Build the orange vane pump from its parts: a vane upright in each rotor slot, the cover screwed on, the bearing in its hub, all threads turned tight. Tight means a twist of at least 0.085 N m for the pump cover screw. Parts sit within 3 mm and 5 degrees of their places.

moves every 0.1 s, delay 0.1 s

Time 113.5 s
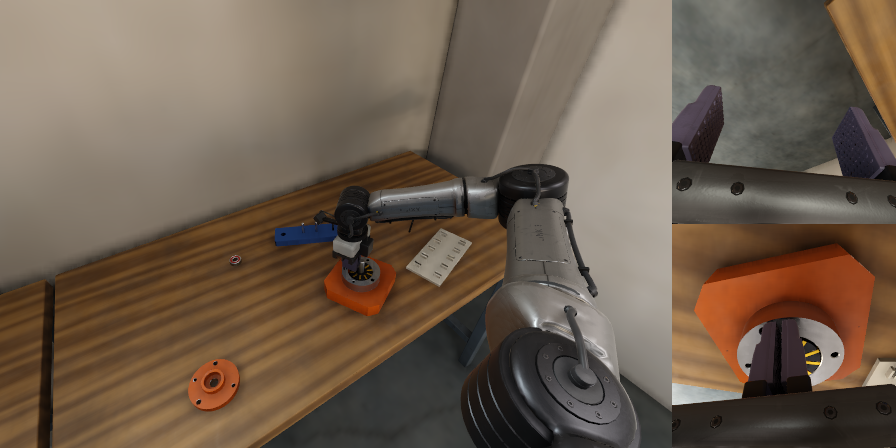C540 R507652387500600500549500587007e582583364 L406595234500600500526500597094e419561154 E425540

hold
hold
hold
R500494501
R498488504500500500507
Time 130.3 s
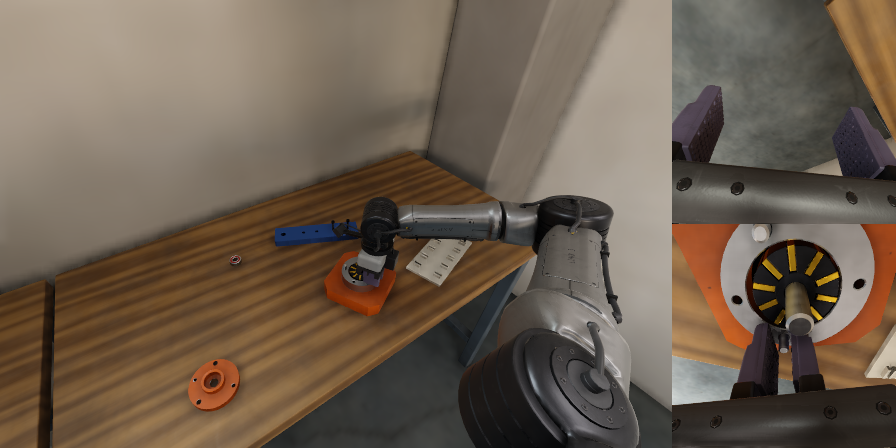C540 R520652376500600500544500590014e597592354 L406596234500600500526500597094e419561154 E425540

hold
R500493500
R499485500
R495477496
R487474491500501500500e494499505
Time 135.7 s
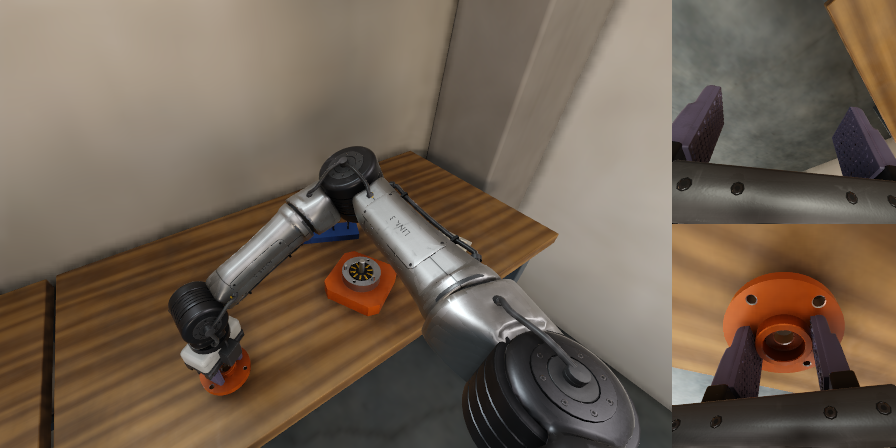C540 R447655329500600500537500593043e511577368 L406596234500600500526500597094e419562154 E425540

R540484533500482500500
R540483534500481500500
R540484535500481500500
R541484535500481500500
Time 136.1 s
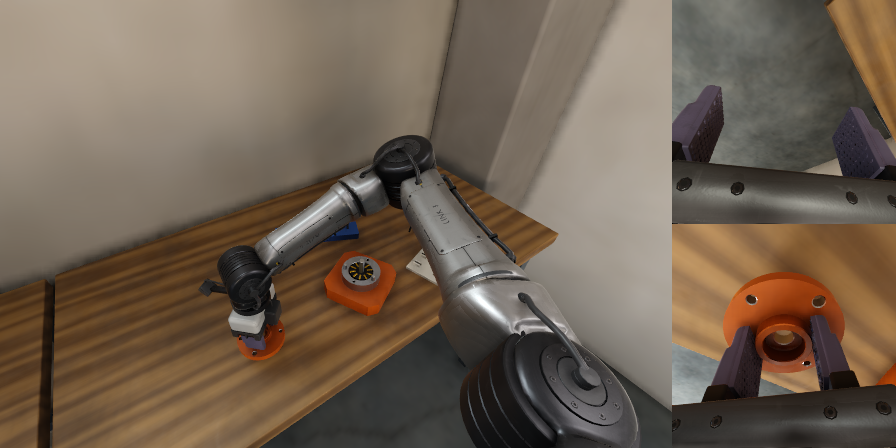C540 R463649343500600500511500599043e535576373 L406595234500600500526500597094e419561154 E425540

R541484534500482500500
R540484534500482500500
R540484535500482499500
R540484535500482499500
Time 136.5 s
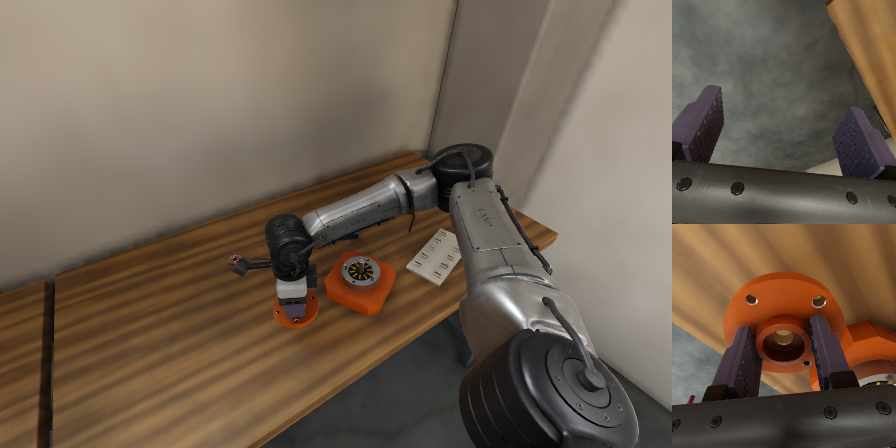C540 R480643357500600500485500599043e559580372 L406595234500600500526500597094e419561154 E425540

R540484535501481500500
R540485535501481500500e547516484
R541486535500481500500e544518482
R541488535500482500500
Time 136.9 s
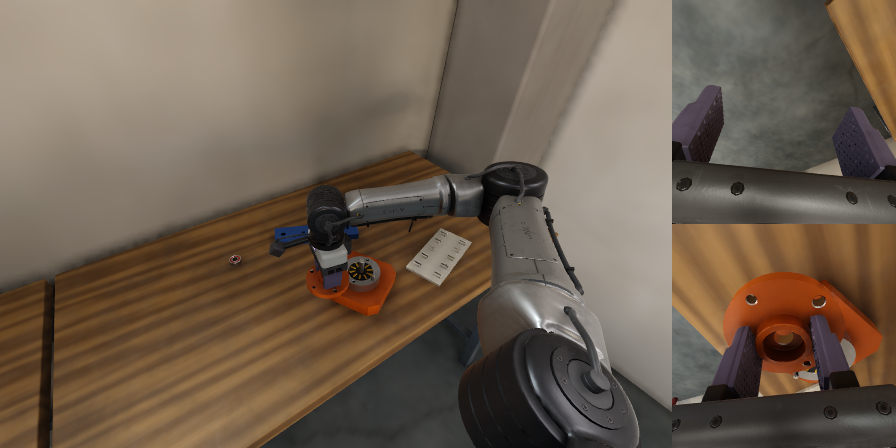C540 R497637371500600500459500591043e578586365 L406596234500600500526500597094e419561154 E425540

R539491534500483500500
R536495531500484499500
R526501522500488499500
R515506514501493500500
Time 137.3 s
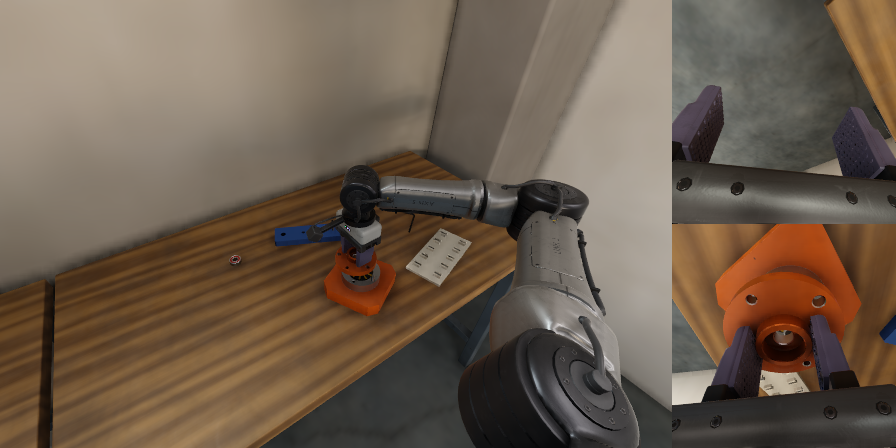C540 R512636382500600500440501580043e590589359 L406596234500600500526500597094e419561154 E425540

R505505506
R501501503500499500500
hold
hold
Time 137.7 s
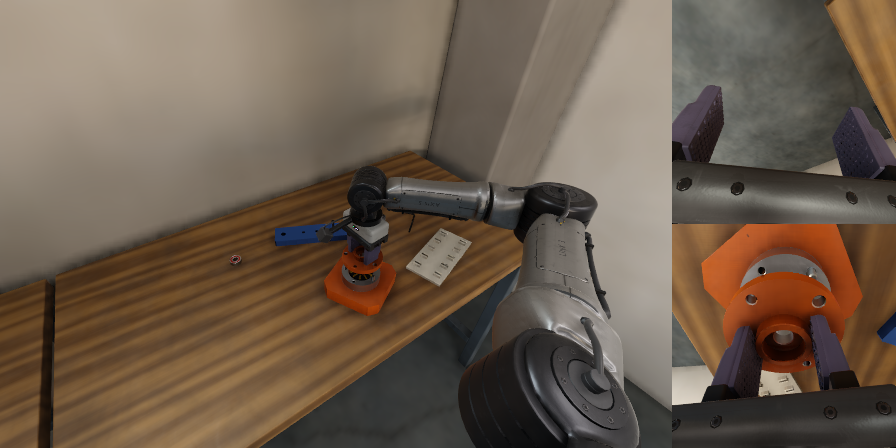C540 R513638384500600500437500578043e591589358 L406596234500600500526500597094e419561154 E425540

hold
hold
hold
R499498501
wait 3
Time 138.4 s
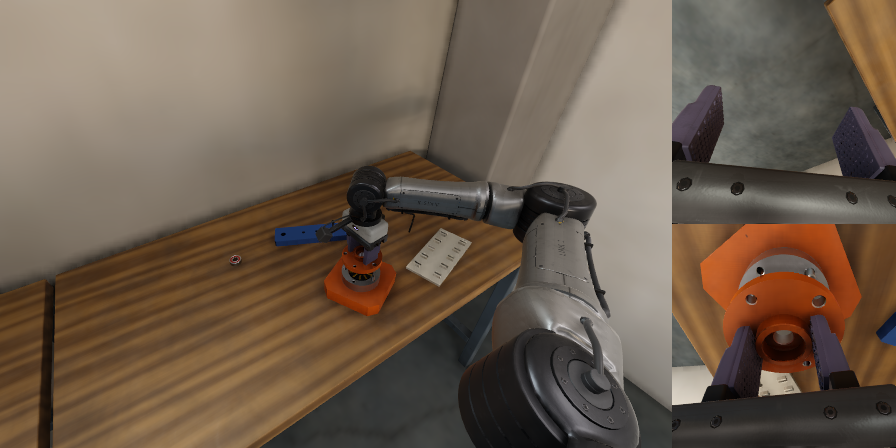C540 R513638384500600500437500578043e590589359 L406596234500600500526500597094e419561154 E425540

R500499501e501505499
R500501501e501505499
R500504500500501500500
R500506500
R500510501
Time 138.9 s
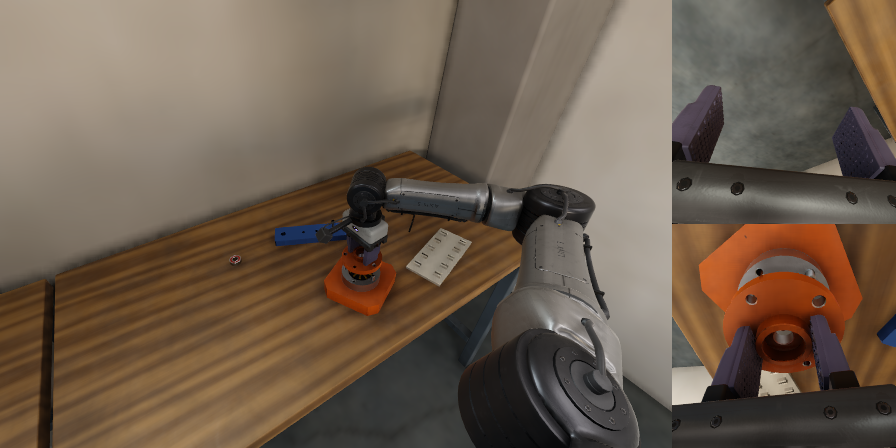C540 R513640384500600500438500578043e590590358 L406595234500600500526500597094e419561154 E425540

R500513501
R500511500
R500508500
hold
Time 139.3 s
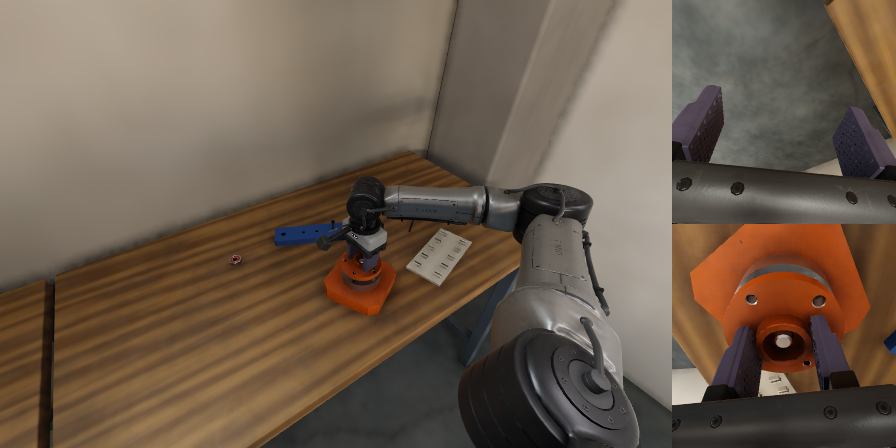C540 R513645384500600500438500579043e590590359 L406595234500600500526500597094e419561154 E425540

hold
hold
R500503501
R500507501
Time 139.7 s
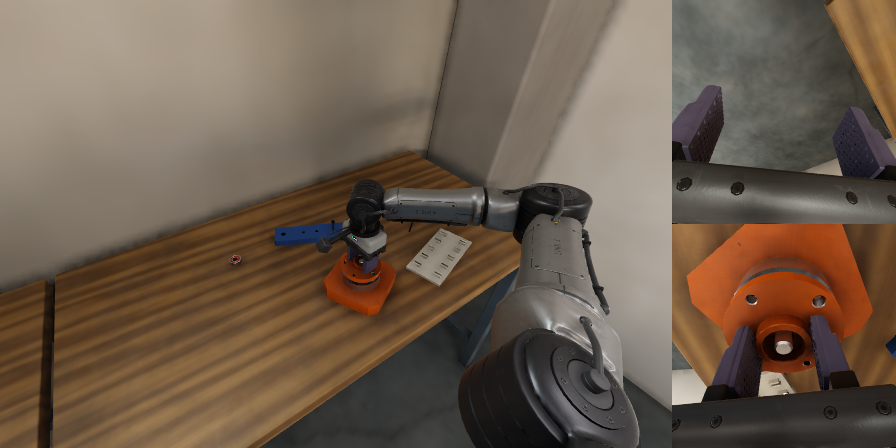C540 R513646384500600500438500579043e590590359 L406595234500600500526500597094e419561154 E425540

R500506500
hold
hold
R500498501
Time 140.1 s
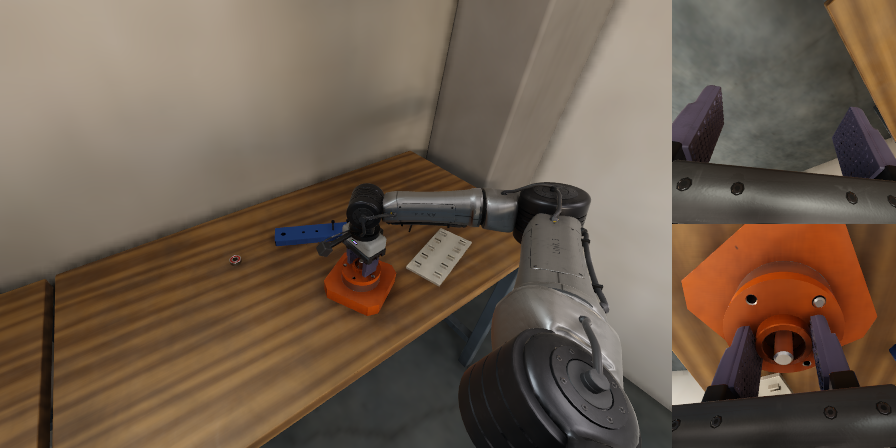C540 R513649384500600500438500579043e590589359 L406595234500600500526500597094e419561154 E425540

R500500501500500500510
R500500501500500500507
hold
hold
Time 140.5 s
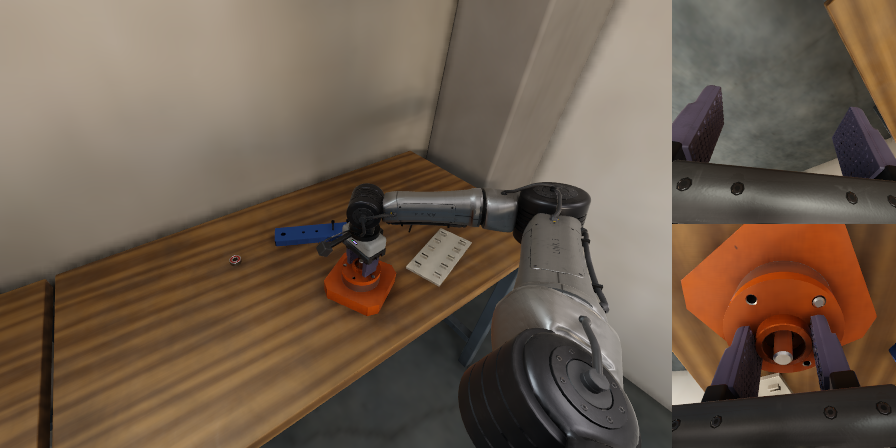C540 R513649384500600500438500579051e590589359 L406596234500600500526500597094e419561154 E425540

hold
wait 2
R500494500
R500487501
R497480507500499500500e498502501
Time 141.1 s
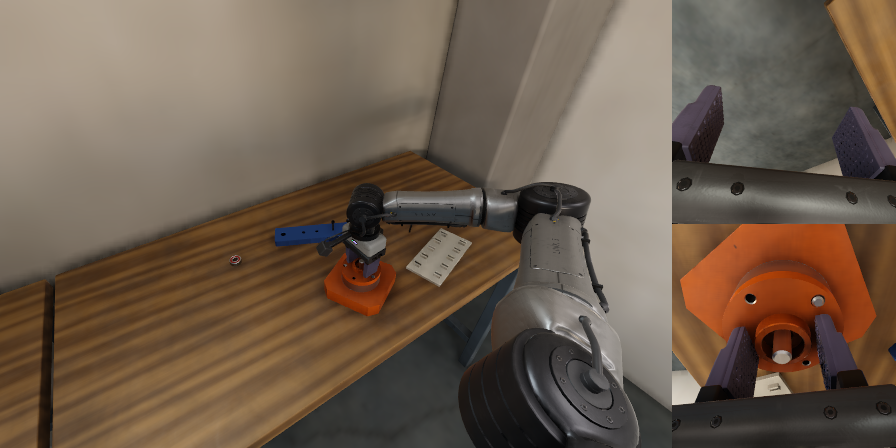C540 R513647384500600500438500579050e590589359 L406596234500600500526500597094e419561154 E425540

R494479515500498500471
R487485529500497500500
R482494540500496500500
R479503547500495500500
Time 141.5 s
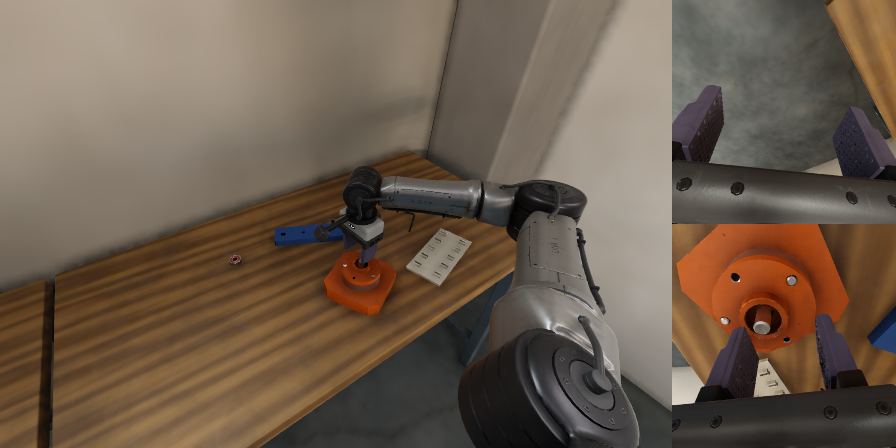C540 R509640392500600500436500577043e583587363 L406595234500600500526500597094e419561154 E425540

R479508549500494500500
R479511549501495500500
R479512549501495500500
R479513548501495500500
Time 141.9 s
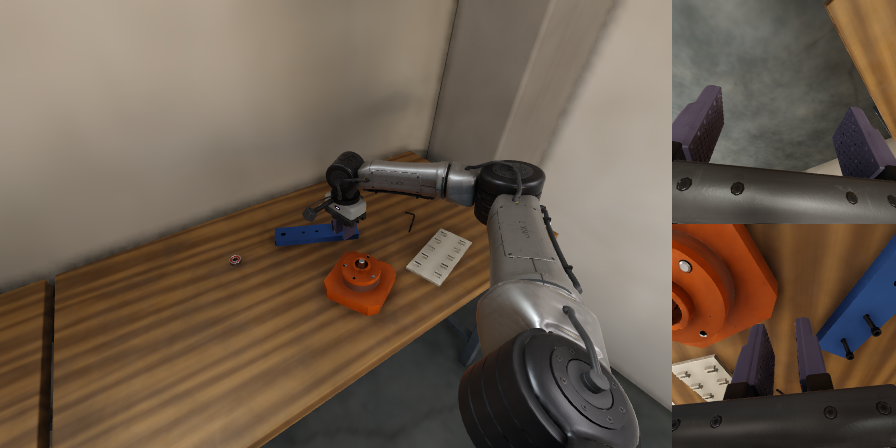C540 R501643412500600500430500572021e566582370 L406595234500600500526500597094e419561154 E425540

R480512546501495500500
R485509536501496500500
R489506525501497500500
R495504513
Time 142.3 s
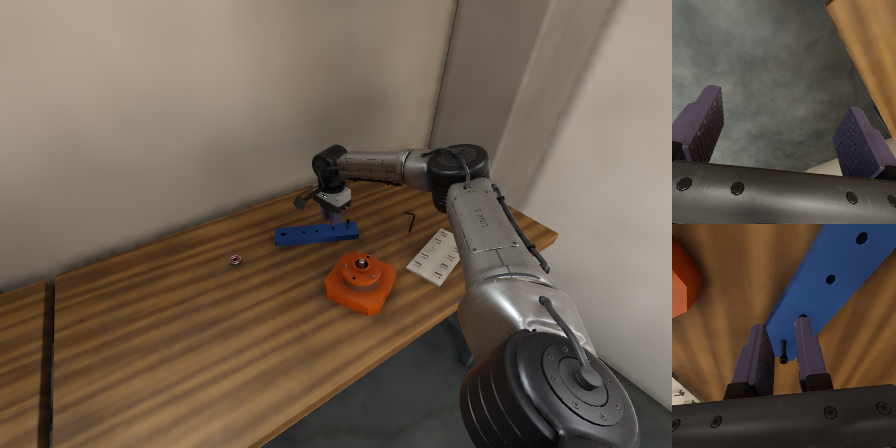C540 R494648429500600500426500567021e547579373 L406595234500600500526500597094e419561154 E425540

hold
hold
hold
hold
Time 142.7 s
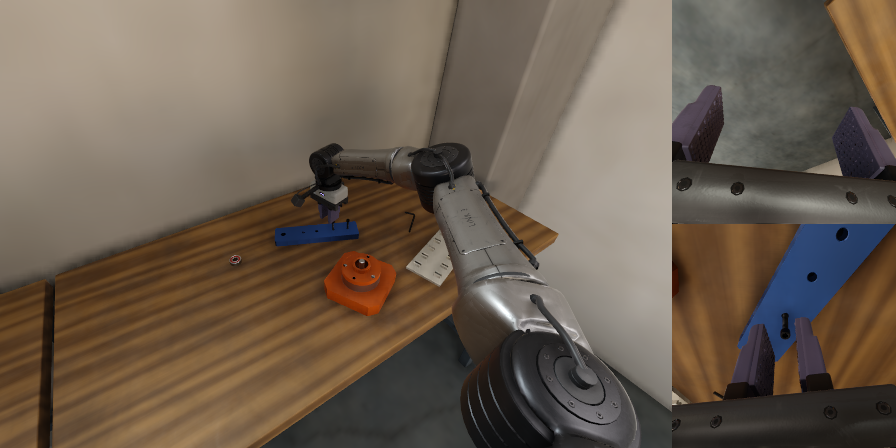C540 R493648431500600500425500566021e546579373 L406595234500600500526500597094e419561154 E425540

R500509500
R500516500
R501517500
R500512500
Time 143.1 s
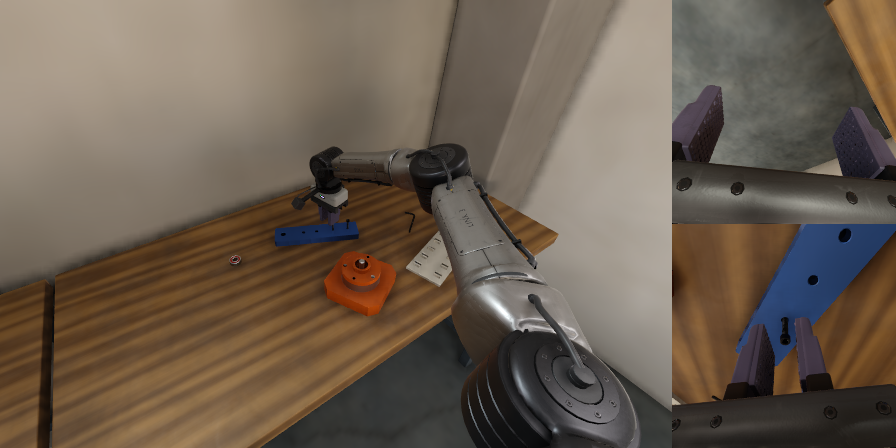C540 R493652431500600500425500566021e544580373 L406595234500600500526500597094e419561154 E425540

R500506500
hold
hold
R500500500500500500479
hold
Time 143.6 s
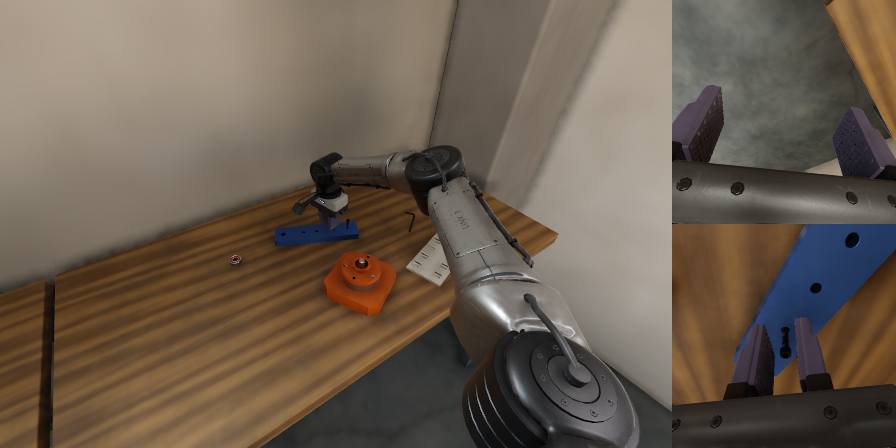C540 R493655431500600501425500566021e543580373 L406595234500600500526500597094e419561154 E425540

hold
hold
hold
hold
hold
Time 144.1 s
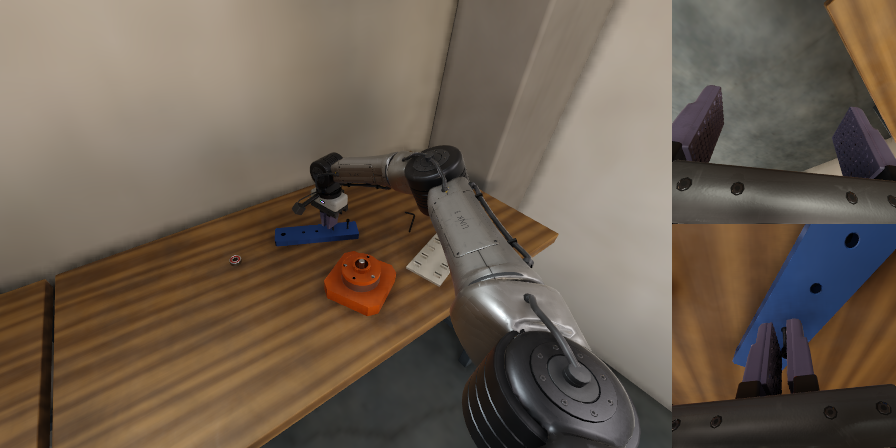C540 R493655431500600501425500566008e543580373 L406595234500600500526500597094e419561154 E425540

hold
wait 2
R500489500
R501478498500499500500
R503474489500495500500
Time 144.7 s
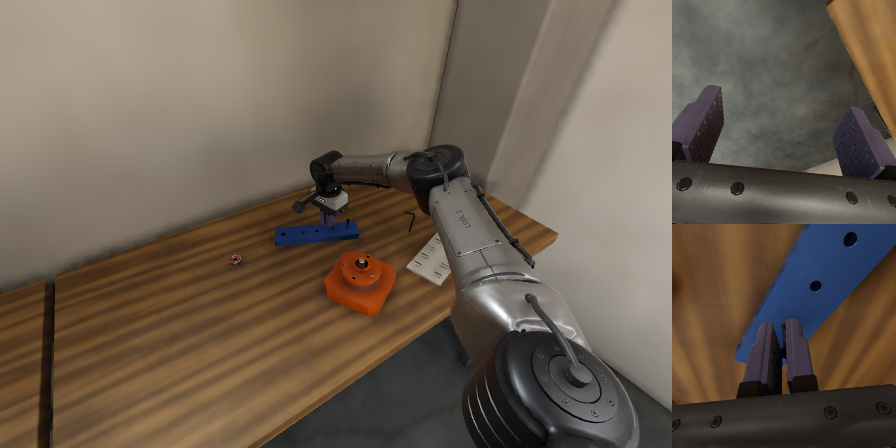C540 R493650431500600501425500566008e546580373 L406595234500600500526500597094e419561154 E425540

R506478478499490500500
R509483466499485500500
R511486459500482500500
R512487456500480500500
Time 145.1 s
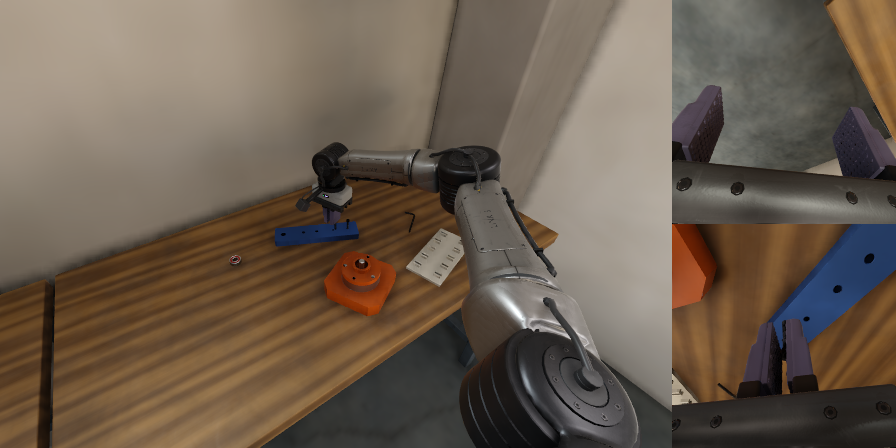C540 R496642418500600501414499551008e561580371 L406595234500600500526500597094e419561154 E425540

R512488455499480500500
R512489455499480500500e533511489
R512489455499480499500e529512489
R512489455499480499500
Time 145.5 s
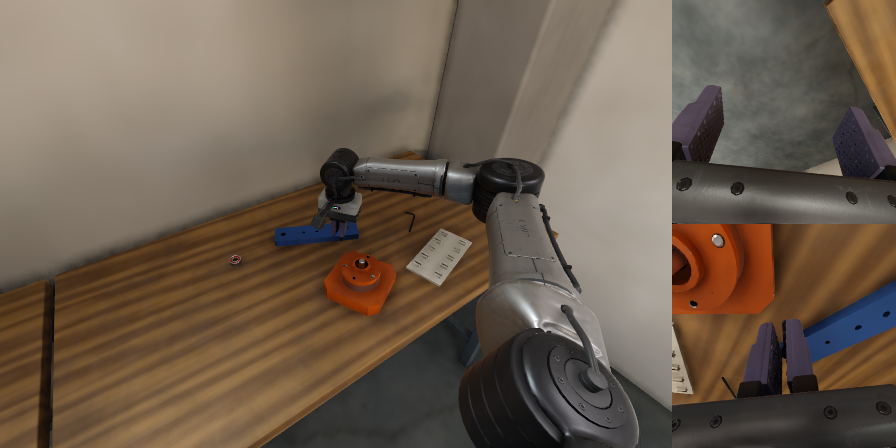C540 R501637400500600501403500524008e575584367 L406595234500600500526500597094e419561154 E425540

R512488455499480500500
R512489455499480500500
R512490456499480500500
R511495461499482499500
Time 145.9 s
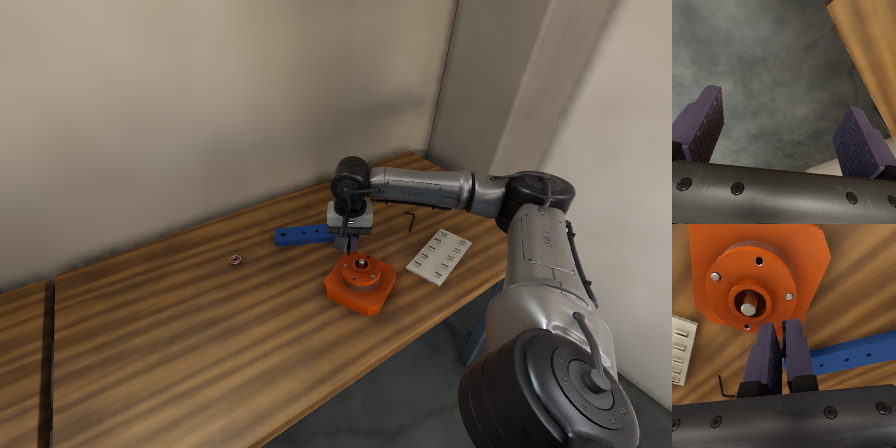C540 R506633382500600501400500496008e585587362 L406596234500600500526500597094e419561154 E425540

R509500467499485499500e514506492
R505509478499490500500
R502515488499495500500
R501513496
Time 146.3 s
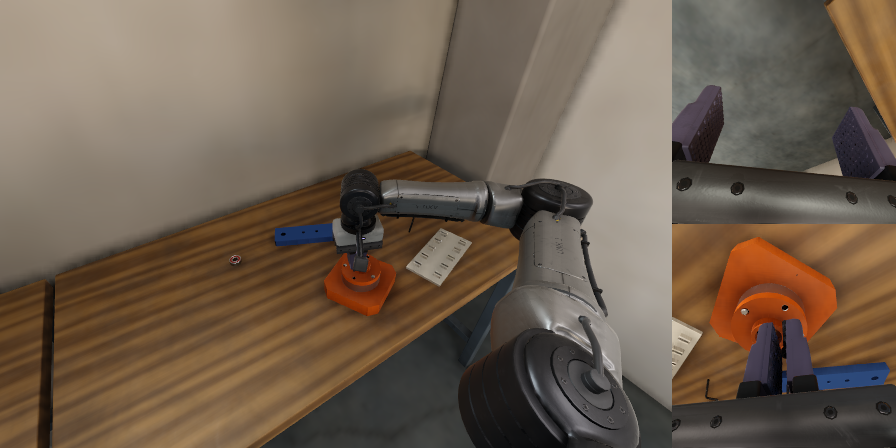C540 R508635372500600500402500481008e589588359 L406595234500600500526500597094e419561154 E425540

hold
hold
hold
R500501500
R501504500
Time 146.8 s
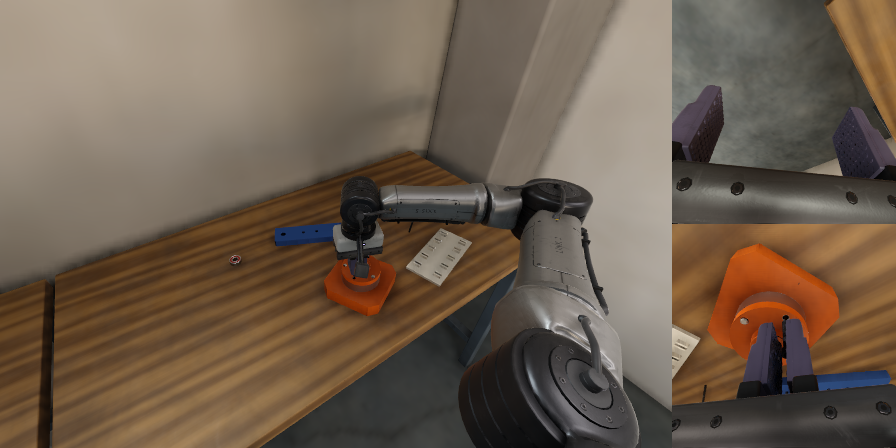C540 R508637372500600500402500481008e589588359 L406595234500600500526500597094e419561154 E425540

R501506500
R500508500
R500511500
R500516500
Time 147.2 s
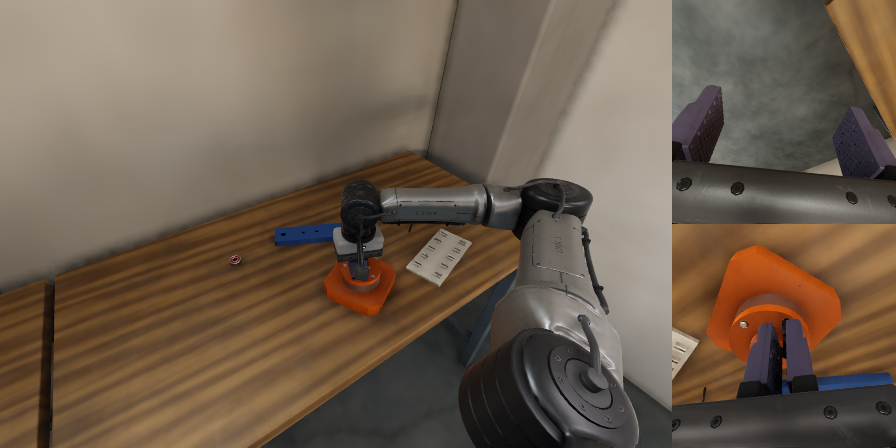C540 R509640372500600500402500481008e589588359 L406595234500600500526500597094e419561154 E425540

R501517499
R500515500e500503500
R500512500
R500510500
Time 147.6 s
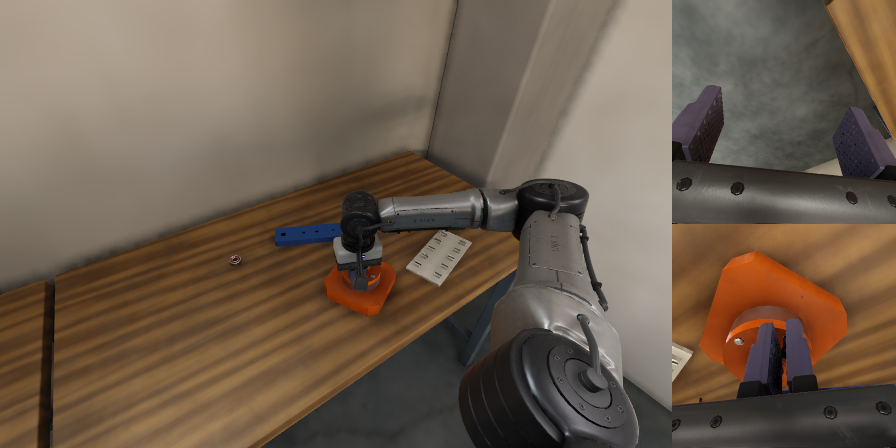C540 R509647372500600500402500481008e589589360 L406596234500600500526500597094e419561154 E425540

R500506500
hold
hold
R498501500500517500500
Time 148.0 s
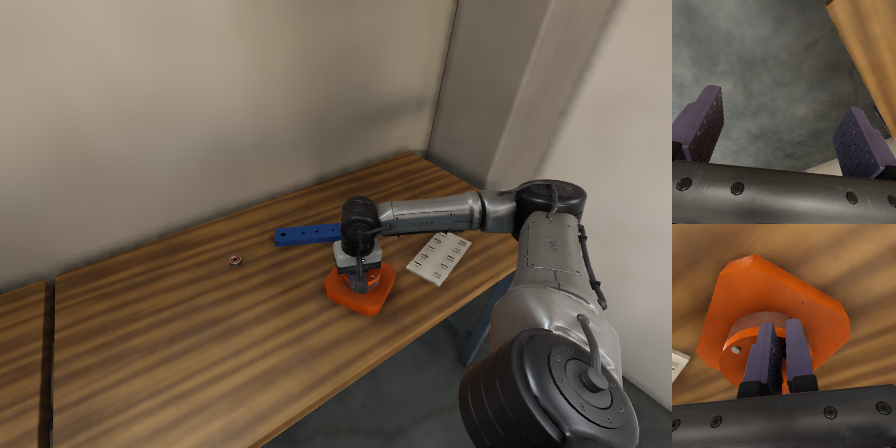C540 R509648372500600500402500481008e588589360 L406596234500600500526500597094e419562154 E425540

R496501501500535500500
R495501501500544500500e494501503
R495501502501544500500e496504502
R495501503501545500500e496504502
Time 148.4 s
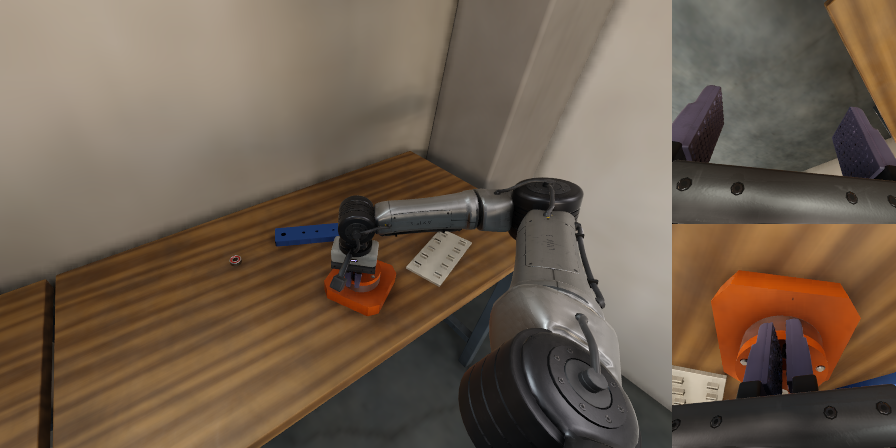C540 R507648372500600500406500534008e587588361 L406596234500600500526500597094e419561154 E425540

R495501503500545500500e496503502
R496500504500544500500
R497500505500544500500
R497500505500544500500e498502501
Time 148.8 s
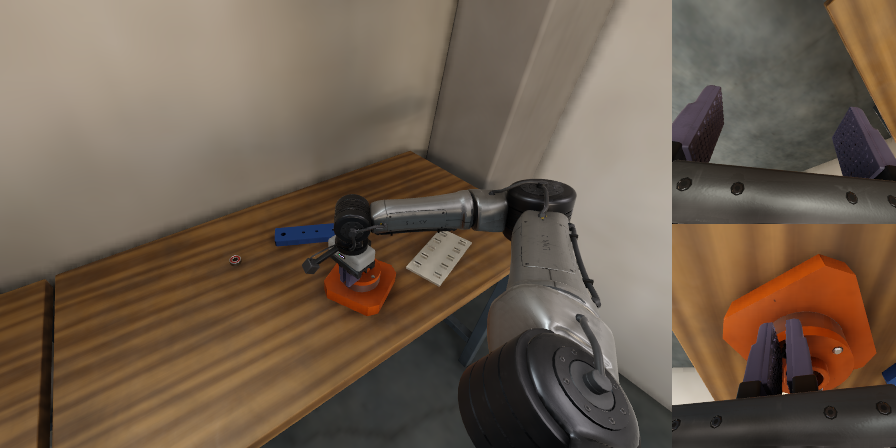C540 R505648373500600500444500583008e585589362 L406595234500600500526500597094e419561154 E425540

R498500505501541500500
R499500504501527500500
hold
hold
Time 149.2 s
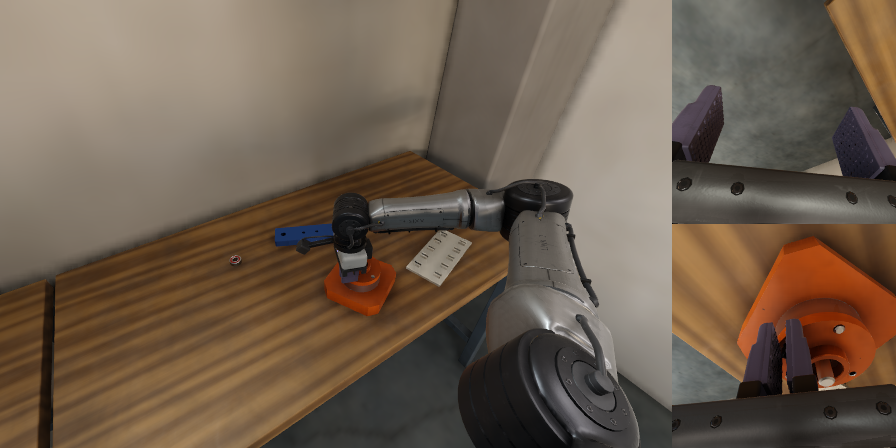C540 R505648374500600500481500598008e584590362 L406596234500600500526500597094e419561154 E425540

hold
R500500501500499500510
R500500501500499500506
hold
hold
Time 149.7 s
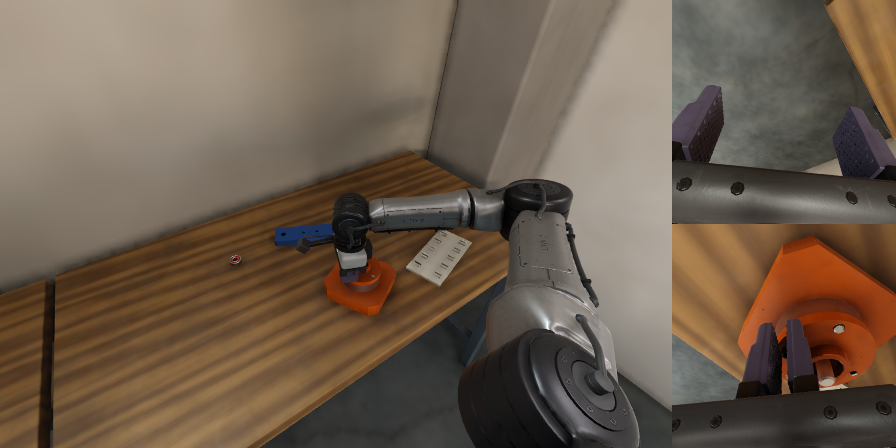C540 R505648375500600500481500598018e584590362 L406596234500600500526500597094e419561154 E425540

hold
hold
hold
hold
hold
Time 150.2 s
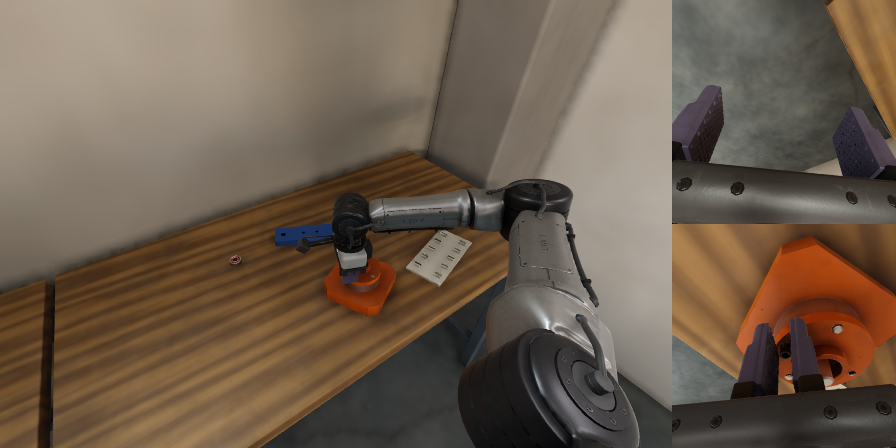C540 R505648375500600500480500598014e584590362 L406596234500600500526500597094e419561154 E425540

R500494499
R500487501500500500507
R501483510500498500500
R501484521500494500500
R502489536500489500500e494500503
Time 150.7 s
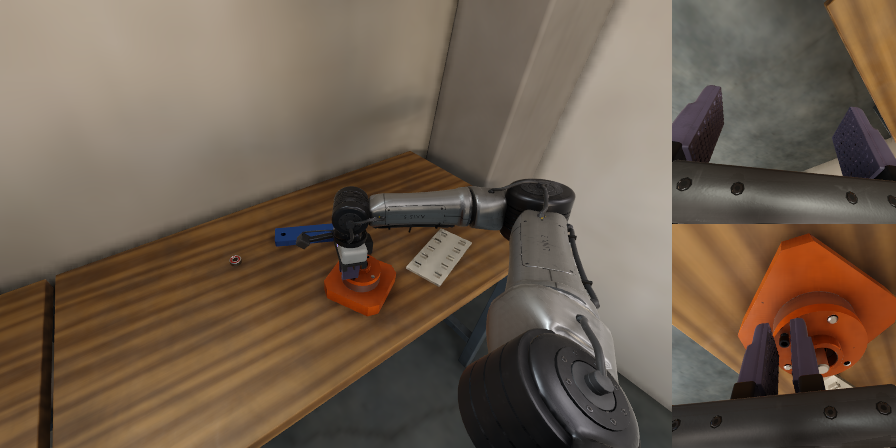C540 R505643377500600500478500598019e585589362 L406596234500600500526500597094e419561154 E425540

R502494547500486500500e490500505
R503500553500485500500
R503504553500485500500
R503508553501484500500
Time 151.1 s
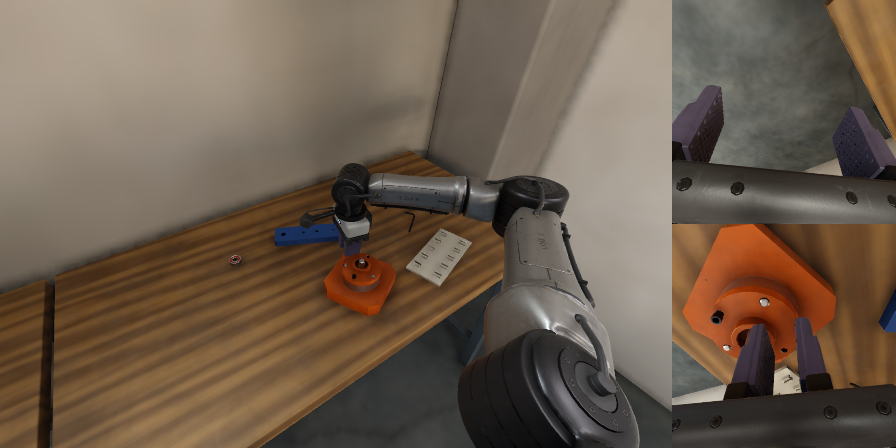C540 R506641396500600499460501592021e580587364 L406595234500600500526500597094e419561154 E425540

R503509553501484500500
R503510553501484500500
R503510553501484500500
R503510552501485500500
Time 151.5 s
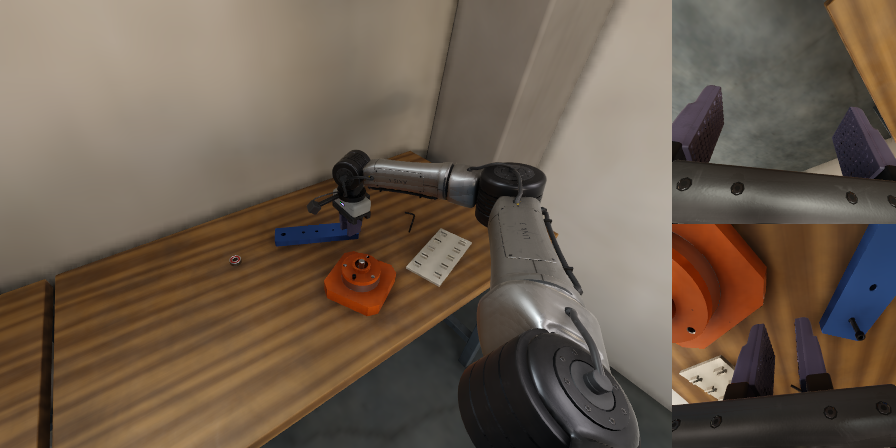C540 R507645417500600499440501580021e569583369 L406596234500600500526500597094e419561154 E425540

R503509549501486500500
R502507539501488500500
R501505527501492500500
R500503514501496500500
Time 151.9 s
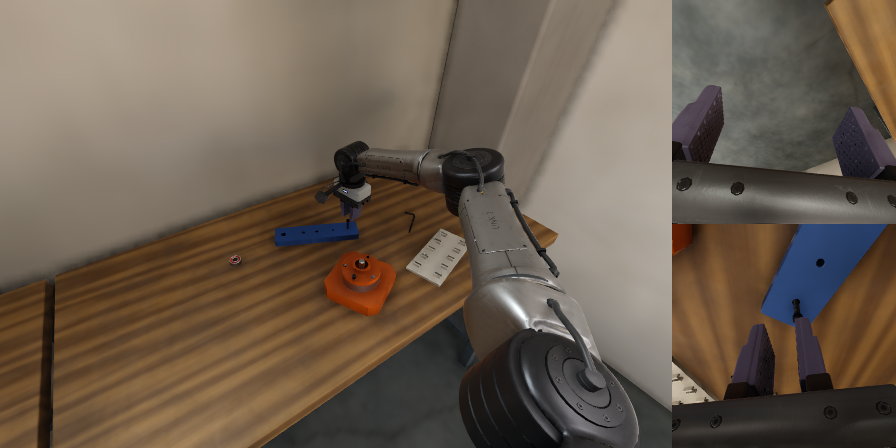C540 R508648435500600500427500568021e554580372 L406596234500600500526500597094e419561154 E425540

hold
R500500501
hold
R500502501
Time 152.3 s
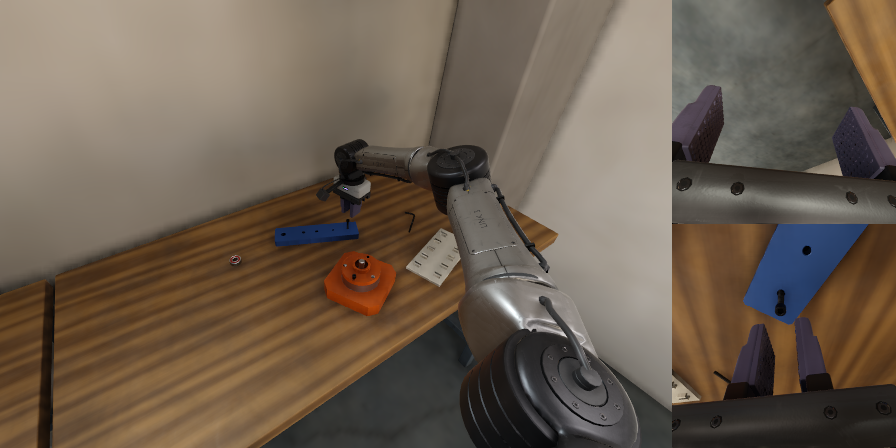C540 R508648438500600500425500567021e553580372 L406596234500600500526500597094e419561154 E425540

R500509500
R500516500
R501516500
R500512500
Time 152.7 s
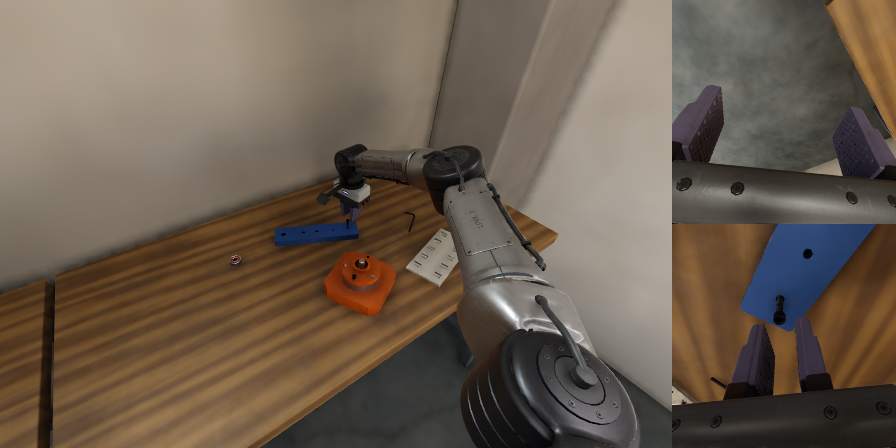C540 R508653438500600500425500567021e550580373 L406596234500600500526500597094e419561154 E425540

hold
hold
hold
R501500500500500500479
hold
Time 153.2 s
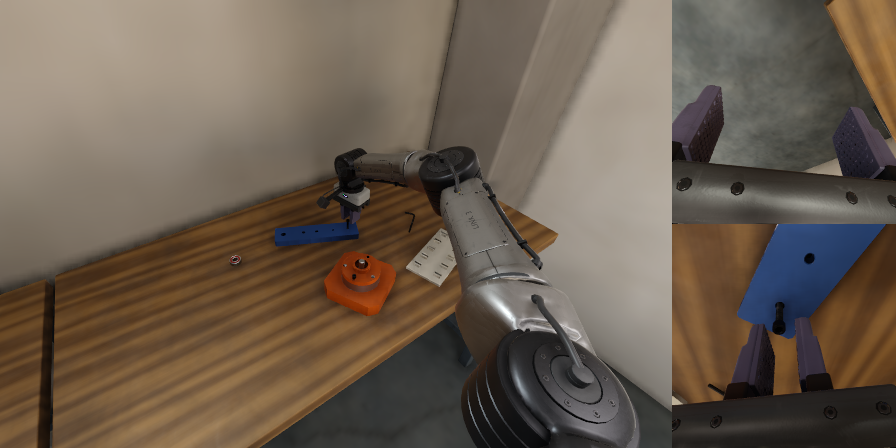C540 R508655438500600500425500567021e550581373 L406596234500600500526500597094e419561154 E425540

hold
hold
hold
hold
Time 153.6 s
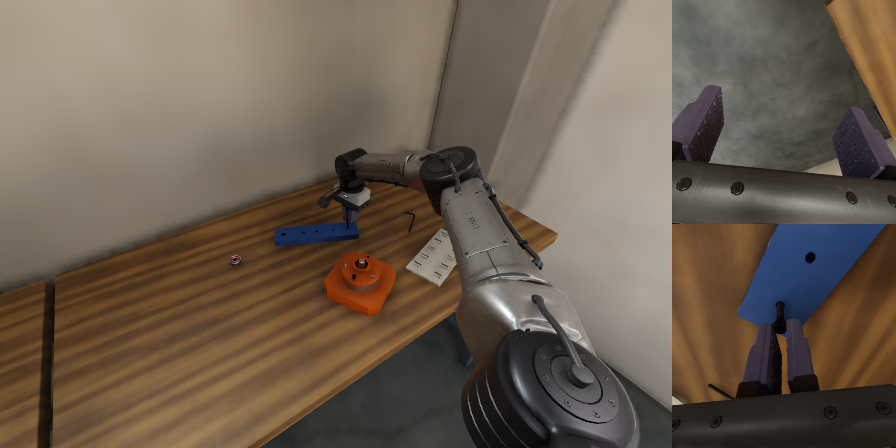C540 R509655438500600500425500567008e550581373 L406596234500600500526500597094e419561154 E425540

hold
hold
R500489500
R500478498500499500500
R501475491500494500500
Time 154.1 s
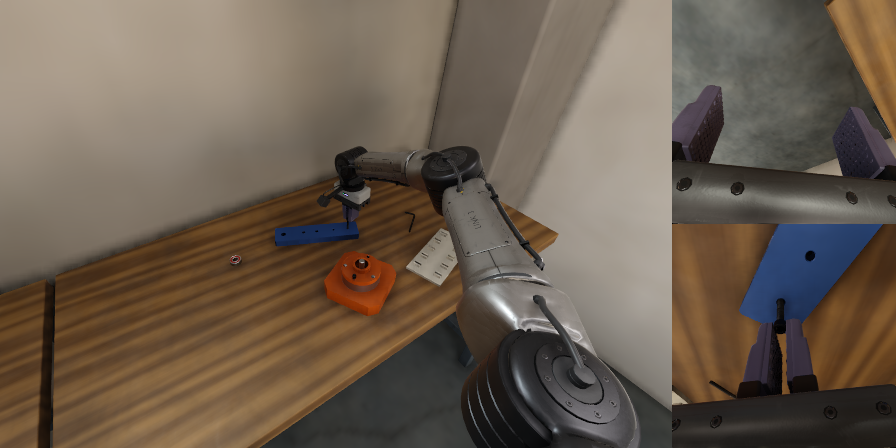C540 R509650437500600501425500566008e552580372 L406596234500600500526500597094e419561154 E425540

R504479481499487500500
R507483469499480500500
R508485461500476500500
R509486458500474500500
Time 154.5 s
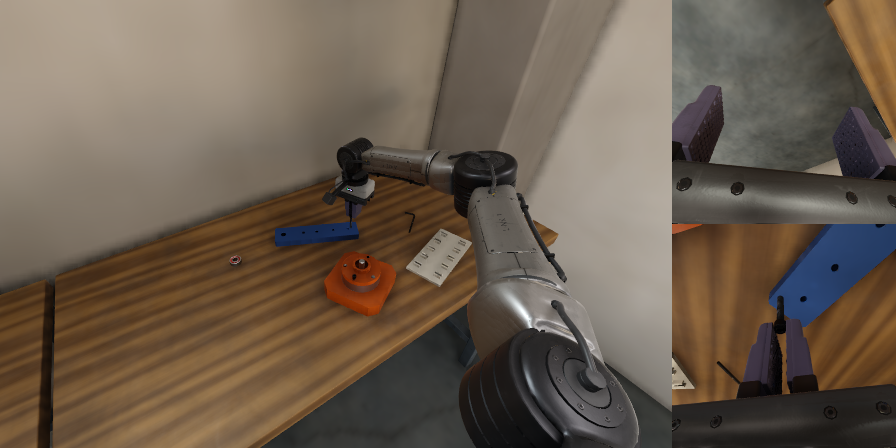C540 R511643426500600501411500546008e568582369 L406596234500600500526500597094e419561154 E425540

R509487458499473500500
R509488458499473500500
R508489458499473500500
R508490458499473499500e527508486
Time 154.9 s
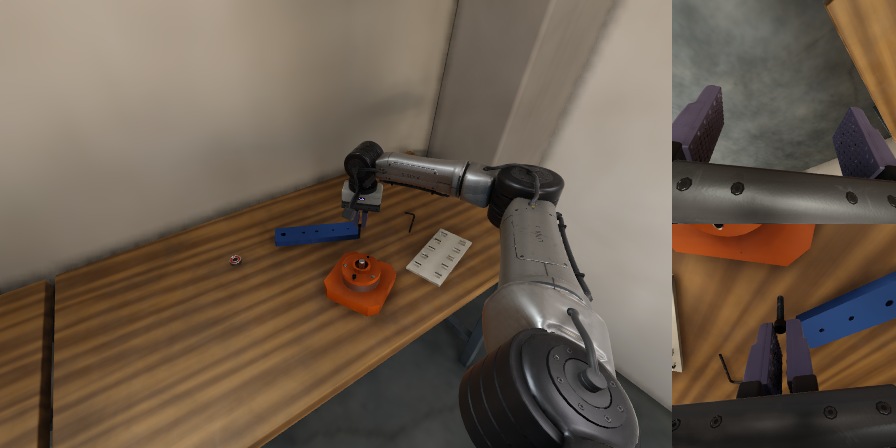C540 R514637409500600501400499509008e582585363 L406596234500600500526500597094e419561154 E425540

R508493461499475499500
R506499471499481500500
R504505482499488500500
R501505491
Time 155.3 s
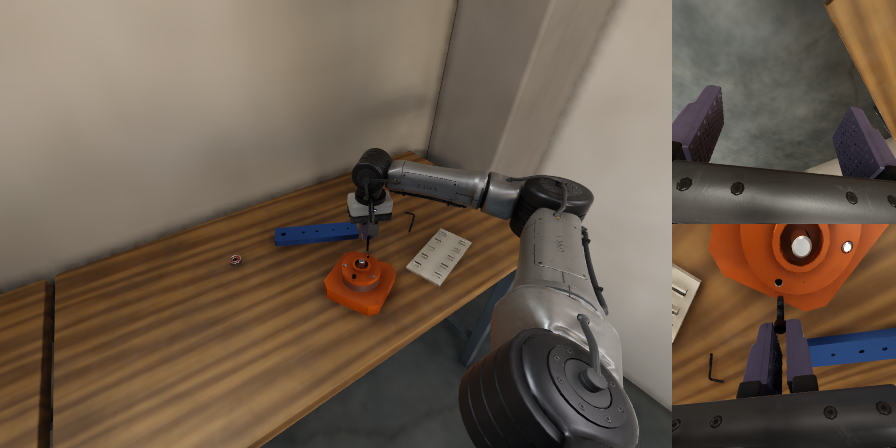C540 R517636397500600501402500482008e590587359 L406596234500600500526500597094e419561154 E425540

hold
hold
hold
R500502500
R500504500
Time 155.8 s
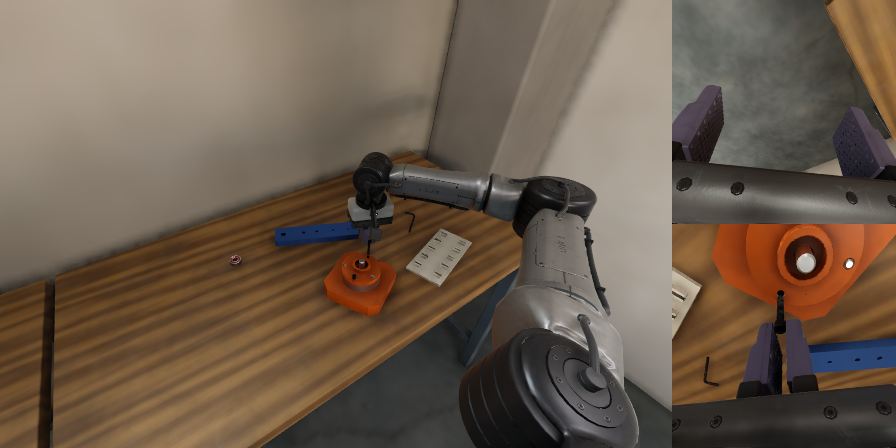C540 R517637396500600500402500481008e590587359 L406596234500600500526500597094e419561154 E425540

R500506500
R500508500
R500511500
R500514500
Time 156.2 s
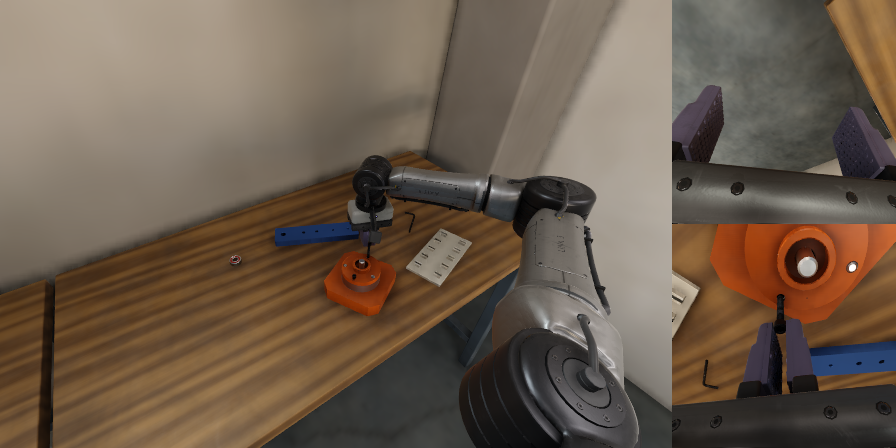C540 R517640396500600500402500481008e590587359 L406596234500600500526500597094e419561154 E425540

R500515500
R500515500
R501513500e499504500
R501510500
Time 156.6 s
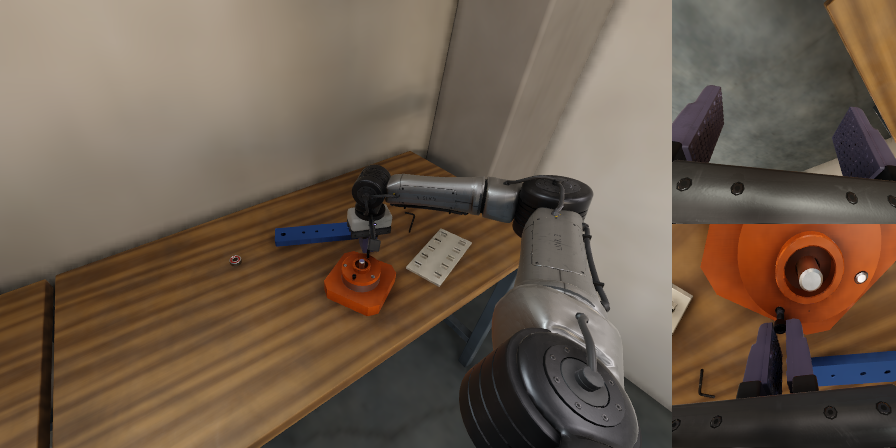C540 R517646396500600500402500481008e589587360 L406596234500600500526500597094e419561154 E425540

R500506500
hold
hold
R502501500500517500500
